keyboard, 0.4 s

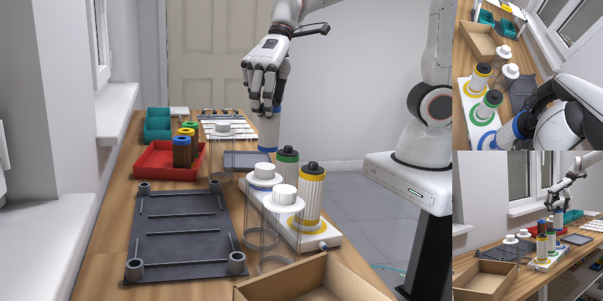R 126 224 987, 1 100 0, -53 1 -85, 48, tips 21 31 176, 35 101 178, 8 100 178, -15 61 80, -31 59 72. Base. Camera 484, 1 33 94, 100 -3 0

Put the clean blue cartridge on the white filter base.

> f54 x14
